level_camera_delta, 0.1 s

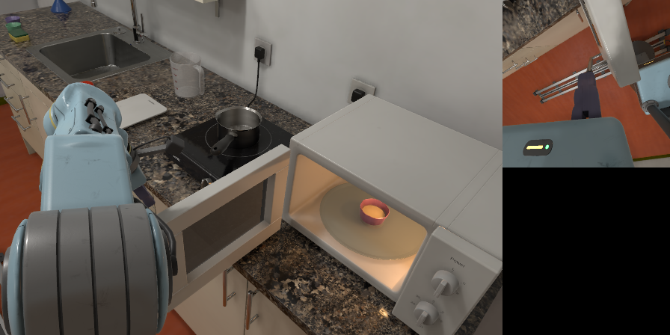R -163 477 494, 31 94 17, 49 0 -87, 0. Base. Camera 751, 3 63 78, 100 -5 0

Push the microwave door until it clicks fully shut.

R502522499500500501500
